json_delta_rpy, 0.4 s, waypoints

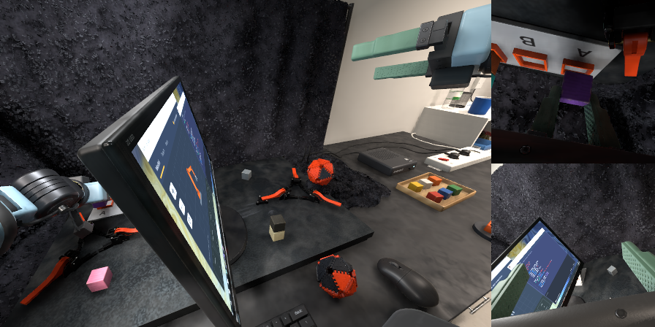R 428 -407 1183, 96 21 -17, 16 -95 -26, 110. L 821 105 842, 77 -13 -62, 18 98 2, 29. Base. Head -31 29. Camera 235 -46 1188, 75 -45 -48, -51 -86 0

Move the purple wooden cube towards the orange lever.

{"right": {"position": {"x": 0.5, "y": -0.5, "z": -0.4}}, "left": {"position": {"x": 30.3, "y": -5.4, "z": -10.1}, "rotation": {"roll": -0.2, "pitch": -0.3, "yaw": 0.0}, "grip": 0.19}, "base": {"forward": -0.2, "left": 0.1, "turn_left": 0.0}}
